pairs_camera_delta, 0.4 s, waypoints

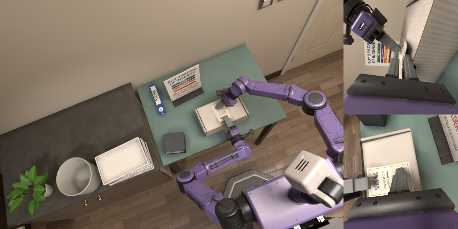R 266 -45 1445, -41 48 78, -36 -87 35, 0. L 303 27 1414, -32 -79 51, 22 47 86, 14. Base. Camera 1488, -16 -32 -93

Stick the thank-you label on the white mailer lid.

R: position x=+1 y=+1 z=+4 rotation rx=-0.2 ry=+0.4 rz=-0.1 | L: position x=+13 y=+34 z=-19 rotation rx=-0.2 ry=+0.0 rz=+0.0 grip=+1 | base forward=+0 left=+0 turn_left=+0.0
